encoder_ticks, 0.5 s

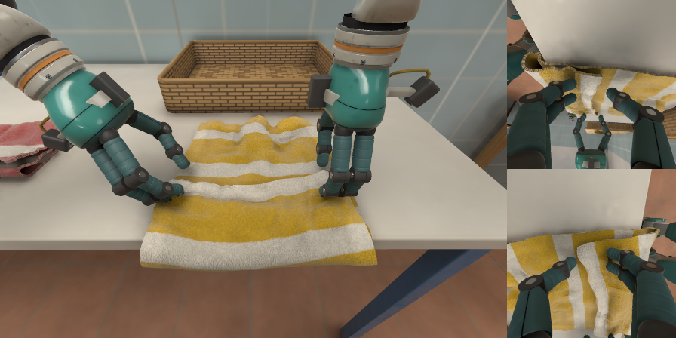R joints 78 45 -79 103 79 -79 -106, 417 -107 38, -1 -1 -100, -100 -1 1, 43, tips 0 -31 145, 12 30 147, -12 29 147. L joints 54 59 -59 106 -87 57 47, 407 110 43, -3 -56 -83, 100 -1 -3, 43, tips 0 31 146, 12 -30 147, -12 -30 147. Torso joints 484. Base. Head 0 42. Camera 192 0 247, 74 0 -67, 0 -100 0
2934,2566,1148,3221,2941,1144,839,43,0,-31,145,12,30,147,-12,29,147,2662,2722,1376,3258,1061,2695,2588,43,0,31,146,12,-30,147,-12,-30,147,484,0,0,2048,2048,2527

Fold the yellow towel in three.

2948,2557,1154,3170,2914,1158,808,43,0,-31,145,12,30,147,-12,30,147,2727,2690,1354,3220,988,2728,2654,43,0,31,146,12,-30,147,-12,-30,147,484,0,0,2048,2048,2526
